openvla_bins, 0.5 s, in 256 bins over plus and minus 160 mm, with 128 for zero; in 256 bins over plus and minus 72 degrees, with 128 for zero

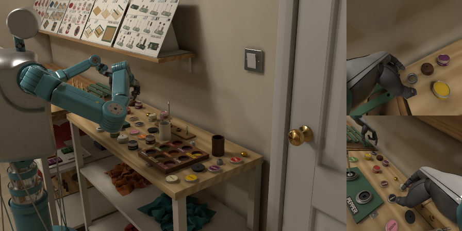R -200 -77 1719, -13 84 53, 56 -38 74, 14, tips 15 26 124, 15 68 126, 6 44 74. L -321 -154 2155, 25 97 0, -83 21 -51, 42, tips 15 -7 124, 15 -86 125, 6 -43 74. Base. Camera 656, -4 -94 -34

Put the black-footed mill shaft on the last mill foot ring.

215 128 86 141 124 156 38 128 128 128 128 128 128 128 128 128 128 128 128 128 128 128 112 128 128 128 128 128 128 128 128 128 128 128 128
